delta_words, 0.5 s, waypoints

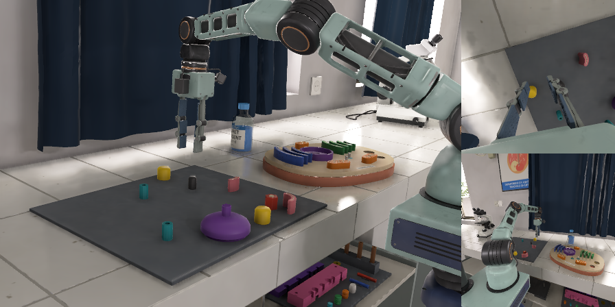R -91 294 1220, -2 100 -3, 77 0 -64, 46. Base. Camera 400, 1 25 97, 100 -5 0

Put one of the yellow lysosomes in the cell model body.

R left 64 down 28 near 16 tipnear 3 tipleft 3 B500500500
